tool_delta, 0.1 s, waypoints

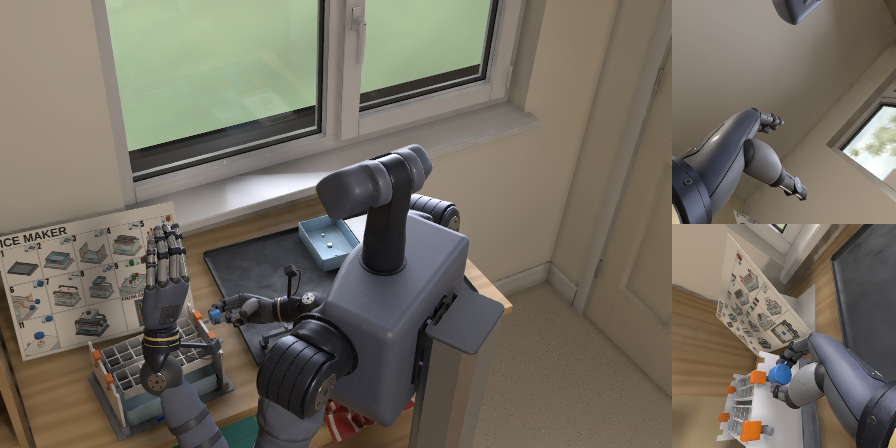R -234 1425 1366, -84 0 -54, -51 34 79, 25, tips 15 25 124, 24 65 125, 7 65 125, -10 43 56, -22 41 51. L -272 944 1067, -36 -47 81, -49 83 26, 96, tips 15 12 123, 21 -106 124, 4 -106 125, -13 -107 122, -28 -104 102. Base. Camera 1532, 2 64 77, 100 -3 0

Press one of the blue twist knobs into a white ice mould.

R501500504499499501485t502519494i499491497m499491496r500500500l500500500 L500500500500500500500 B501500500
